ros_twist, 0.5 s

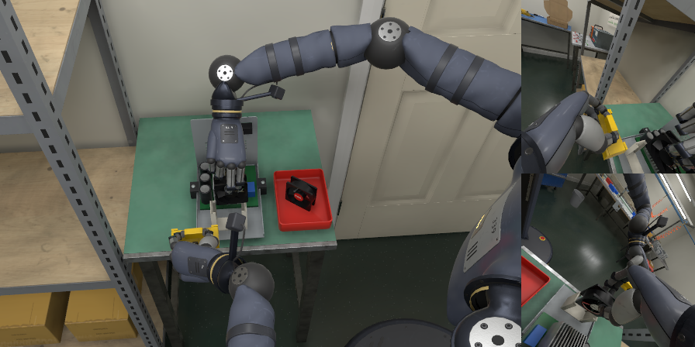R 592 15 174, 6 16 -99, -60 79 9, 20, tips 15 28 124, 24 63 125, 6 63 125, -10 42 56, -22 42 51. L 593 153 157, 44 -68 -59, -83 -55 1, 16, tips 16 -26 124, 15 -70 125, 6 -45 63, -10 -43 56, -22 -42 51. Base. Camera 232 532 981, 30 -55 -78, -87 -49 0

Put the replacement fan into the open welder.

right_twist: {linear: {x: 0.010, y: 0.014, z: -0.007}, angular: {x: 0.01, y: -0.02, z: -0.07}}
right_gripper: {position: 0.006}
right_thumb: {thumb_x: 0.000, thumb_y: 0.000, thumb_z: 0.000}
right_index: {index_x: 0.000, index_y: 0.000, index_z: 0.000}
right_middle: {middle_x: 0.001, middle_y: 0.003, middle_z: 0.001}
right_ring: {ring_x: 0.000, ring_y: 0.002, ring_z: -0.002}
right_little: {little_x: 0.000, little_y: 0.000, little_z: 0.000}
left_twist: {linear: {x: 0.000, y: 0.000, z: 0.000}, angular: {x: 0.00, y: 0.00, z: 0.00}}
left_gripper: {position: 0.001}
left_thumb: {thumb_x: -0.002, thumb_y: 0.000, thumb_z: 0.000}
left_index: {index_x: 0.000, index_y: 0.000, index_z: 0.000}
left_middle: {middle_x: 0.000, middle_y: 0.000, middle_z: 0.000}
left_ring: {ring_x: 0.000, ring_y: 0.000, ring_z: 0.000}
left_little: {little_x: 0.000, little_y: 0.000, little_z: 0.000}
cmd_vel: {linear: {x: 0.000, y: 0.000}, angular: {z: 0.000}}
